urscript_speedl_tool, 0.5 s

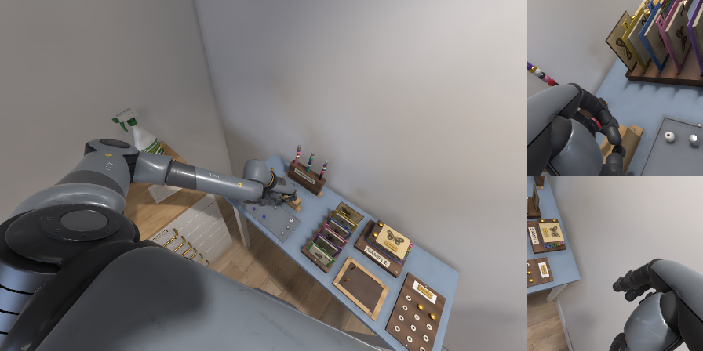R 708 198 -139, 1 96 -28, 13 28 95, 96, tips 17 -13 122, 29 106 123, 6 107 125, -18 107 121. L 79 648 367, 0 100 2, -97 1 -23, 2, tips 16 -32 107, 25 -56 109, 6 -44 66, -13 -41 59. Base. Head 22 53. Camera 1559, 0 80 60, 100 0 0

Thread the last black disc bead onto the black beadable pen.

speedl(in_tool([0.000, 0.000, 0.000, 0.00, 0.00, 0.00]), a=5) # right
rq_move(0) # right
set_thumb([0.000, 0.000, 0.000]) # right
set_index([0.000, 0.000, 0.000]) # right
set_middle([0.000, 0.000, 0.000]) # right
set_ring([0.000, 0.000, 0.000]) # right
speedl(in_tool([-0.063, -0.118, -0.129, -0.01, 0.00, 0.19]), a=5) # left
rq_move(255) # left
set_thumb([0.000, 0.000, 0.000]) # left
set_index([0.000, 0.000, 0.000]) # left
set_middle([0.000, 0.000, 0.000]) # left
set_ring([0.000, 0.000, 0.000]) # left
set_base([0.000, 0.000, 0.000])
set_head([0.00, 0.00])
